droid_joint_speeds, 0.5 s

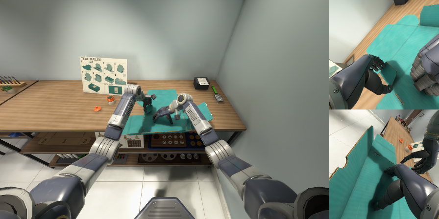R joints 1 51 -29 52 56 -78 -60, 580 12 15, 2 3 -100, 17 99 4, 96, tips 11 -13 122, 21 104 125, 4 107 125, -13 105 122, -28 103 103. L joints 5 55 -24 55 20 -72 0, 680 122 55, -4 1 -100, -97 26 5, 61, tips 15 -9 125, 21 -86 126, 4 -84 125, -12 -85 122, -28 -87 109. Torso joints 532. Base. Head 0 45. Camera 110 0 597, 71 0 -70, 0 -100 0

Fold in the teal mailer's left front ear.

[0.00, 0.00, 0.00, 0.00, 0.00, 0.00, 0.00, 0.08, 0.004, -0.003, -0.001, 0.000, 0.000, 0.000, 0.000, -0.003, -0.002, 0.000, 0.000, 0.000, 0.000, 0.000, 0.000, 0.35, -0.29, 0.08, 0.64, 0.05, -0.13, -0.20, 0.37, 0.000, 0.000, 0.000, 0.000, 0.000, 0.000, 0.000, 0.000, 0.000, 0.000, 0.000, 0.000, 0.000, 0.000, 0.000, 0.000, 0.000, 0.000, 0.000, 0.00, 0.00]
